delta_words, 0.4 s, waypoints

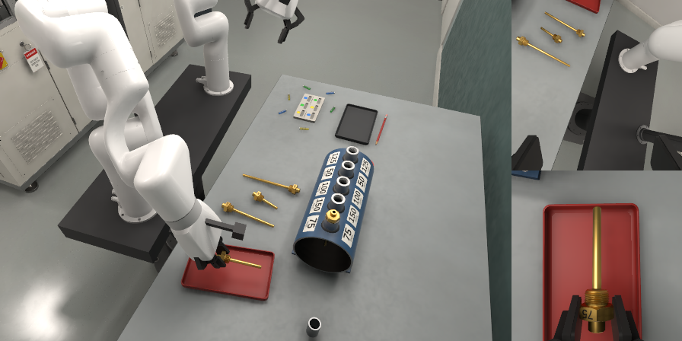R -87 731 415, 37 93 -6, -19 1 -98, 26. L 24 447 914, -37 80 -47, -91 -41 3, 89. Camera 818, 0 73 68, 100 0 0

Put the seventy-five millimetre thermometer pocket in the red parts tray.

R right 1 down 15 tipnear 1 close 26 L right 0
